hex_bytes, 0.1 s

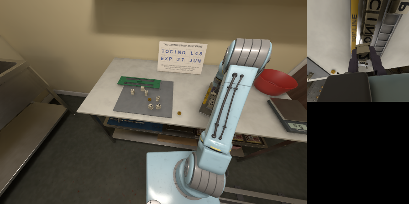R 425 550 554, 2 100 7, 97 0 -24, 25. Base. Camera 1450, 0 78 63, 100 0 0

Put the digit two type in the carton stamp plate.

83F8EF8108007FD888FFF800800800
